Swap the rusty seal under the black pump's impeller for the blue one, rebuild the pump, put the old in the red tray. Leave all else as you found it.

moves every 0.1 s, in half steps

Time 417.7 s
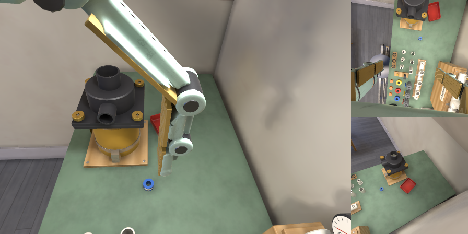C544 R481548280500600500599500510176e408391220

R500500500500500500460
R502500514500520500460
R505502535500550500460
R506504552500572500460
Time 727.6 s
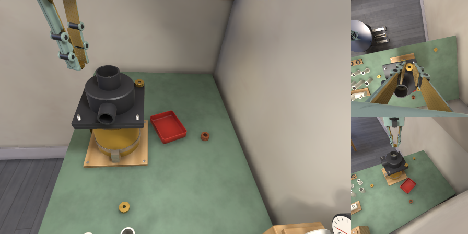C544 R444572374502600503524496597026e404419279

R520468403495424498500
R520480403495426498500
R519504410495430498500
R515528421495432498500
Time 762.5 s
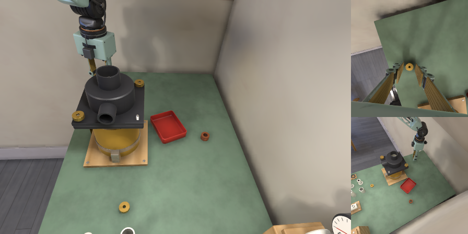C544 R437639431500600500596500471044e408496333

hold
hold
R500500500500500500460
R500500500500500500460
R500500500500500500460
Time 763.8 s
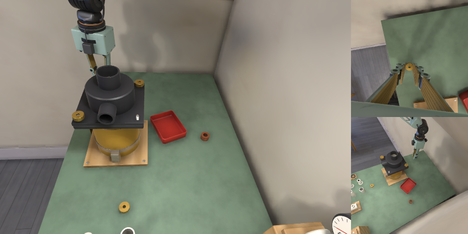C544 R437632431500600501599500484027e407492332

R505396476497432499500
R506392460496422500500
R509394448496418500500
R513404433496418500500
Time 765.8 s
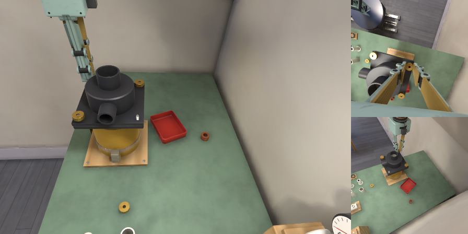C544 R446585380503600498479503598027e407432293

R500522500
R503526501
R502518499
R500508500
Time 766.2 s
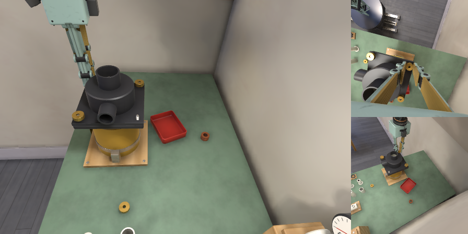C544 R446590380503600498479502598027e408434295

R500504500
hold
hold
R500504500500534500500
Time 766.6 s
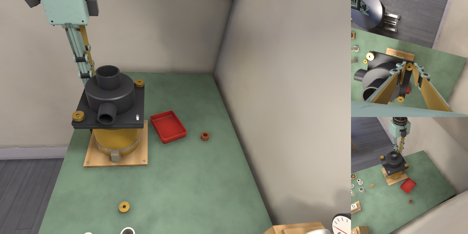C544 R446590380503600498481503598027e408434295

R500504500502568499500
R500504500504584498500
R500504500503584497500
R500504500503584497500
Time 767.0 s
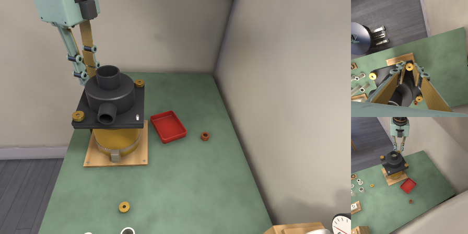C544 R446590380503600498538501592027e408434295

R500504500502586499500
R500504500504586498500
R500504500504586498500
R500504500503586497500
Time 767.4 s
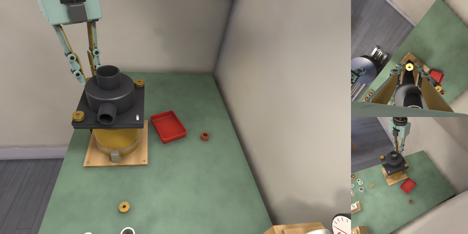C544 R446590380502600498584499554027e408434295

R500502500503586497500
R500502500503584497500
R500502500503586497500
R500502500503584497500
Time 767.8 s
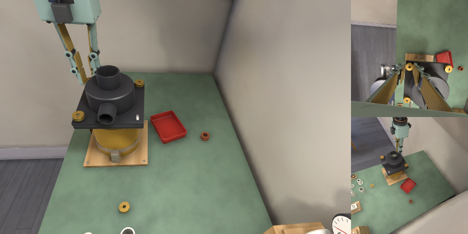C544 R446590380502600498600498495027e409434295

R500502500503584497500
R500502500503584497500
R500502500501584497500
R500502500501584497500
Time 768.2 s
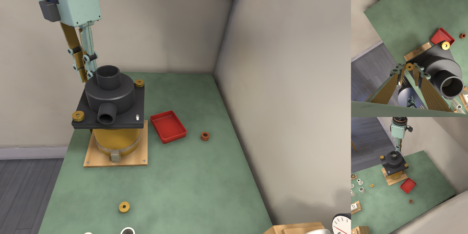C544 R446590380502600498580497439027e408434295

R500502500501584497500
R500502500501584497500
R500502500501584497500
R500502500501584497500
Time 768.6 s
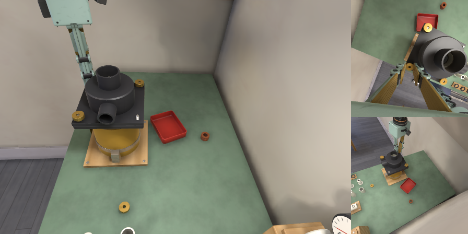C544 R446590380502600498531497405027e408434295

R500502500503584497500
R500502500504584498500
R500502500504584498500
R500500500502584499500
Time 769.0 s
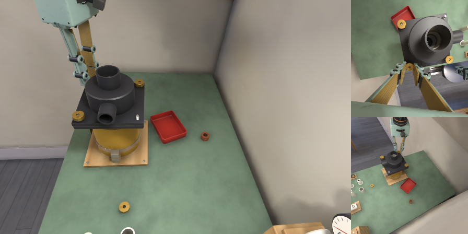C544 R446590380503600498471499404026e408434295

R500500500502584499500
R500500500503584497500
R500500500505584496500
R500500500503584497500
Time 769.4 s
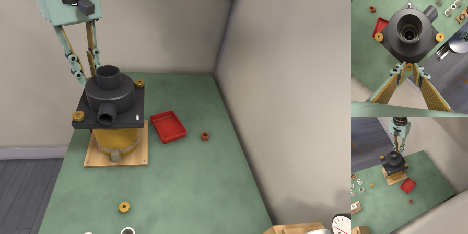C544 R446590380503600497427500432026e408434295

R500500500504584498500
R500500500504584498500
R500500500503584497500
R500500500503566497500
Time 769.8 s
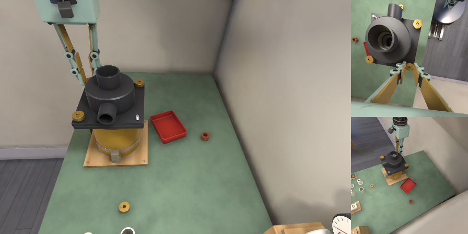C544 R446590380502600498400502493026e409434295

R500500500501534497500
hold
hold
R500500500499500498510
R500500500499500498508
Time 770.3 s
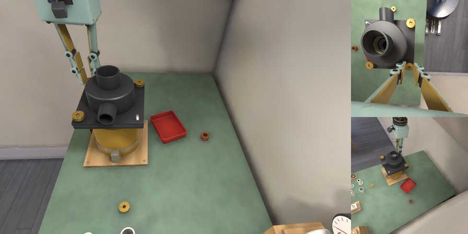C544 R446590380502600498400502501026e409434295

hold
hold
R500498500500494500500
R500488500498466501500
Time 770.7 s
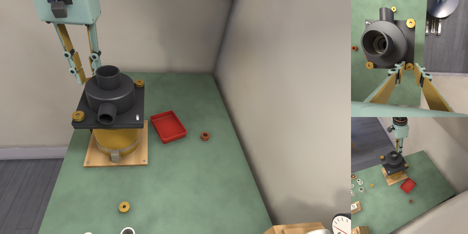C544 R446590380502600498400502500035e408434295

R500476500498436501500
R500474500498418501500
R500480500498414501500
R500490500496414502500
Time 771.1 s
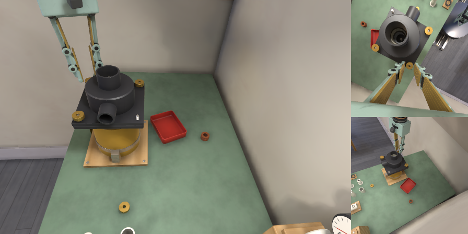C544 R446586380503600498410502457035e407432293

R500496500496416502500
R500500500496416502500
R500500500497416503500
R500500500497414503500
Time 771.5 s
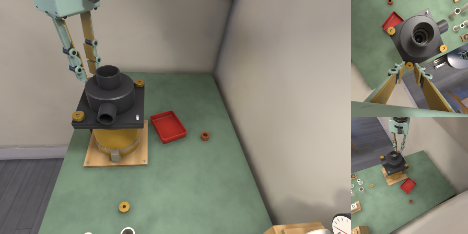C544 R446585380503600498458499409035e407432293

R502500499498416501500
R500500500498416501500
R498500501498416501500
R500500500497416503500
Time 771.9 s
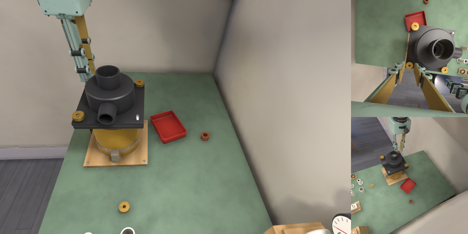C544 R446585380503600498518498402035e407431293

R500500500497416503500
R502500499496416502500
R500500500498416501500
R500500500498416501500
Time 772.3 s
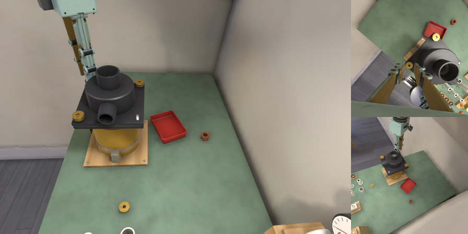C544 R446585380503600498565496424035e407432293

R500500500498414501500
R500500500496414502500
R500500500497416503500
R500500500497416503500
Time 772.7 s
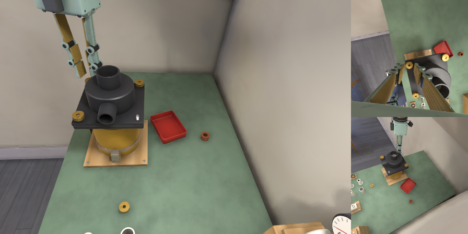C544 R446585380503600498599497484035e407432293

R500500500498416501500
R500500500498416501500
R500500500498416501500
R500500500497416503500
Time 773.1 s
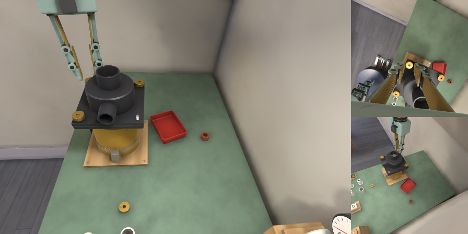C544 R446585380503600498593498536035e407431293

R498500501497416503500
R500504500498416501500
R500510500498416501500
R499514498498416501500
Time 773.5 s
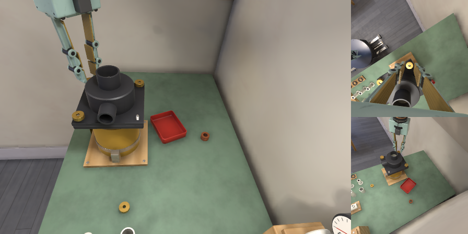C544 R446586380503600498549500587035e408432293

R502522499496416502500
R500524500499426503465
R501516502499456503500
R500504500500484500500
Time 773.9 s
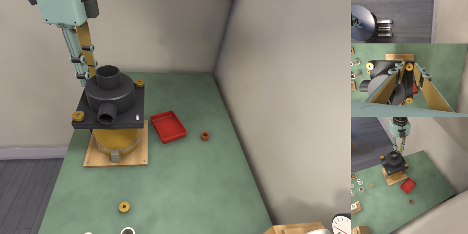C544 R446590380502600498502502600028e408434295

hold
hold
hold
hold
hold
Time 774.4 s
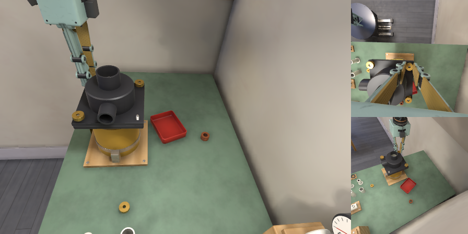C544 R446590380503600498501502600026e408434295

R500500500502534499500
R500500500502568499500
R500500500504584498500
R500500500504584498500
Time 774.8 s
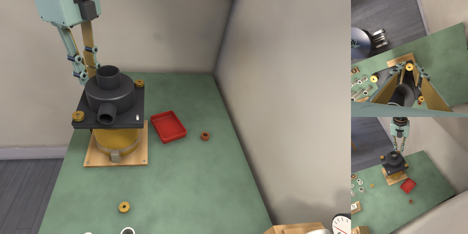C544 R446590380502600497545501589026e408434295

R500498500503584497500
R500500500503584497500
R500500500503584497500
R500500500504582498500
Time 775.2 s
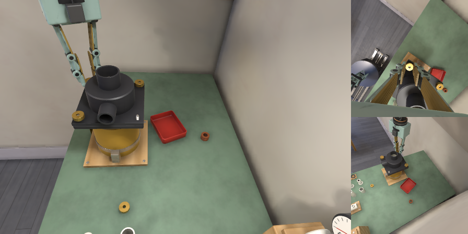C544 R446590380502600497588499547026e408434295

R500500500504582498500
R500500500503584497500
R500500500503584497500
R500500500501584497500
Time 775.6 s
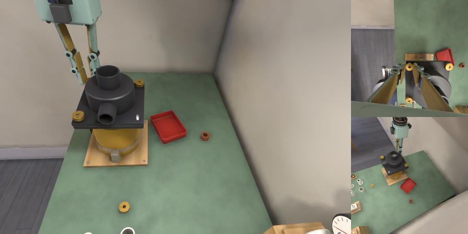C544 R446590380502600498599498489026e409434295

R500498500501584497500
R500498500503584497500
R500498500502582495500
R500498500500584496500
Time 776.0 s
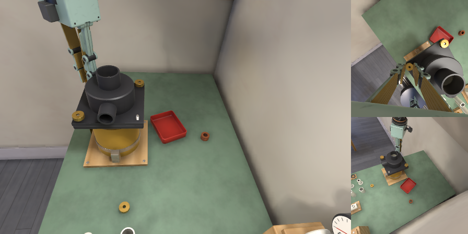C544 R446590380503600498576497435026e408433295

R500498500499584498500
R500500500502584499500
R500500500503584497500
R500500500503584497500
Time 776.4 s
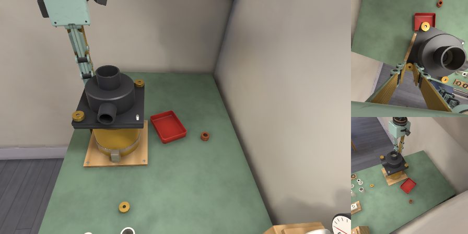C544 R446590380503600498525497403026e408434295

R500498500502582499500
R500498500504582498500
R500498500504584498500
R500498500503584497500
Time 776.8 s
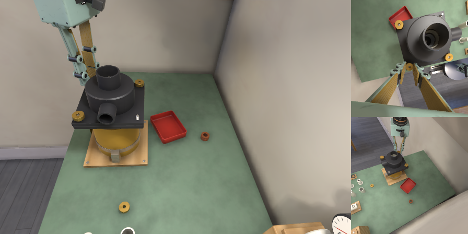C544 R446590380503600498466499406026e408434295

R500500500504584498500
R500500500504584498500
R500500500503584497500
R500500500503582497500
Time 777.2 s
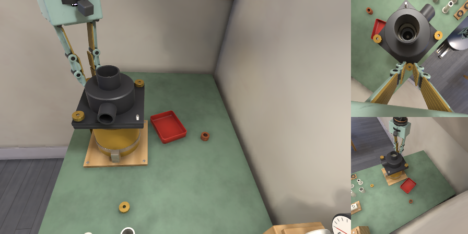C544 R446590380502600497418500442026e409434295

R500500500503584497500
R500500500503584497500
R500500500503582497500
R500500500503556497500
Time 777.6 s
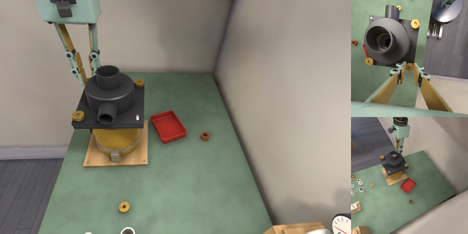C544 R446590380502600497400502497026e409434295

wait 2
R500498500499500498500
hold
R500498500499500498510
R500498500499500498509
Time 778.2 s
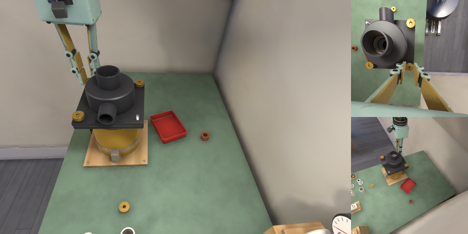C544 R446590380502600498400502501026e409434295

hold
hold
R500500500500498500500
R500492500498472501500
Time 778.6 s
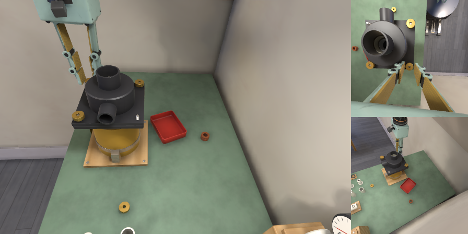C544 R446590380503600498400503501035e408434295

R500480500498440501500
R500474500498420501500
R499478498498416501500
R500488500496414502500
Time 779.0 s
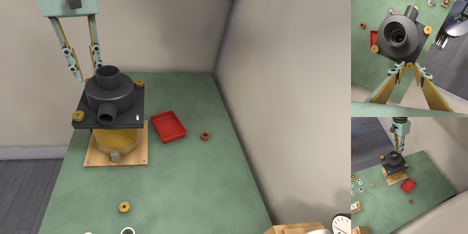C544 R446586380503600498412502453035e407432293

R500496500496416502500
R501500502496416502500
R500500500497416503500
R500500500497414503500
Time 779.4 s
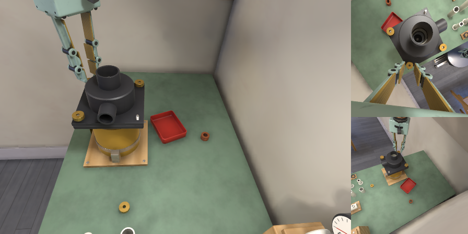C544 R446585380503600498455499411035e407432293

R502502499499416503500
R500500500498416501500
R499498498498416501500
R500500500496416502500
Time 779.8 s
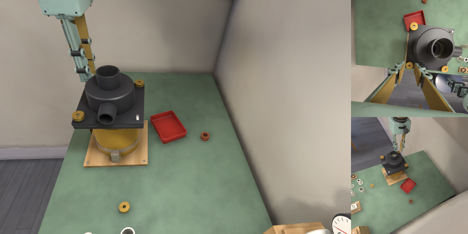C544 R446585380503600498515498401035e407431293

R500500500496416502500
R500500500496416502500
R500500500499416503500
R500500500499414503500
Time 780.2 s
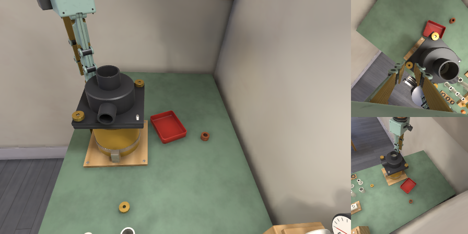C544 R446585380503600498569496427035e407432293

R500500500498416501500
R498500501496416502500
R500500500496416502500
R500502500497416503500
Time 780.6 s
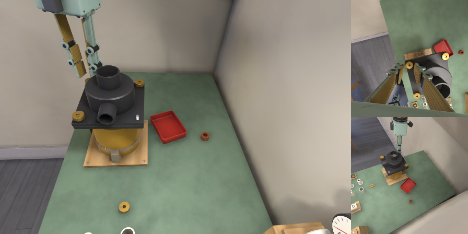C544 R446585380503600498598497480035e407432293

R500500500499416503500
R500500500498416501500
R500500500498416501500
R500500500498414501500
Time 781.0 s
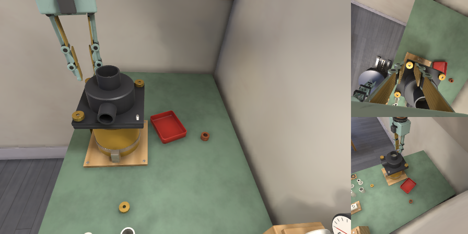C544 R445585380503600498592498540035e407432293

R502500499496414502500
R500502500496416502500
R500508500497416503500
R500514500499416503500
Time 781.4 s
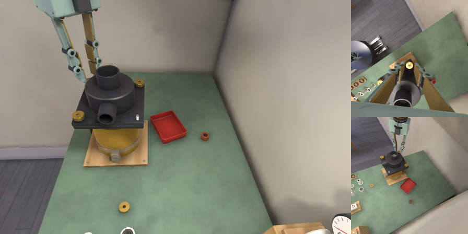C544 R446586380503600497552501585035e408432294

R500522500499416503500
R500524500498422501465
R500518500498450501500
R500506500500480500500
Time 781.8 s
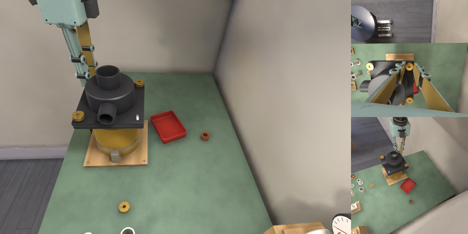C544 R446590380503600497503502600027e408434295

hold
R500500500
hold
hold
hold
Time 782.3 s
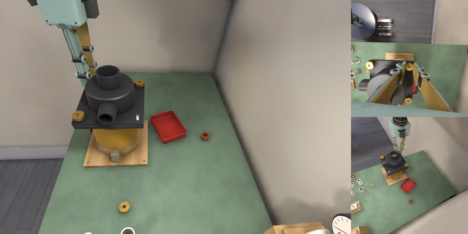C544 R446590380503600498501502600026e408434295

R500500500502534499500
R500500500502568499500
R500500500502584499500
R500500500503584497500
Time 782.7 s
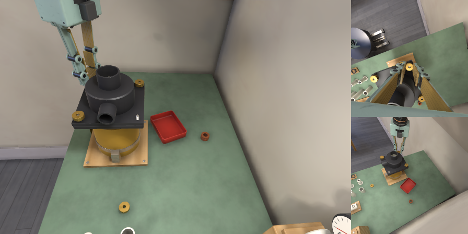C544 R446590380502600497539502592026e409434295

R500500500503582497500
R500500500503582497500
R500500500504584498500
R500500500505584498500
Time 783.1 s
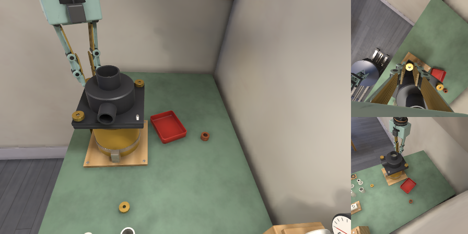C544 R446590380502600497588500548026e409434295

R500500500505584496500
R500500500503584497500
R500500500501584497500
R500500500501582497500
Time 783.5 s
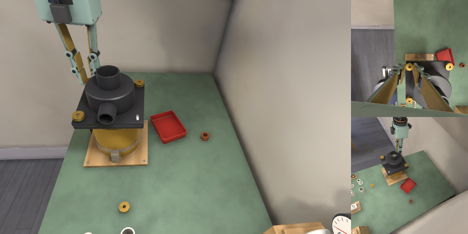C544 R446590380502600498599498489026e409434295

R500500500503582497500
R500500500502584495500
R500500500502584495500
R500500500501584497500
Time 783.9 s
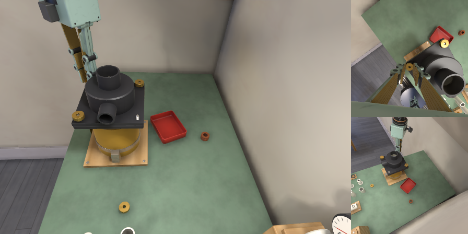C544 R446590380503600498580497441026e408434295

R500500500501584497500
R500500500501584497500
R500500500503584497500
R500500500502584499500
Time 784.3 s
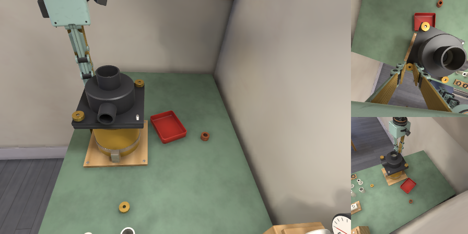C544 R446590380503600498525497403026e408434295

R500500500504582498500
R500500500504582498500
R500500500503582497500
R500500500504584498500
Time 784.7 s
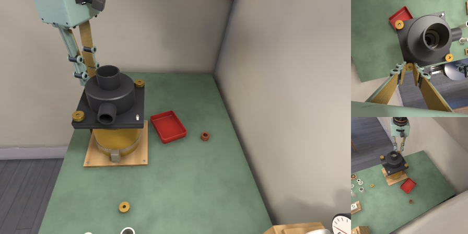C544 R446590380503600497466498406026e408434295

R500500500504584498500
R500500500504584498500
R500500500503584497500
R500500500503582497500
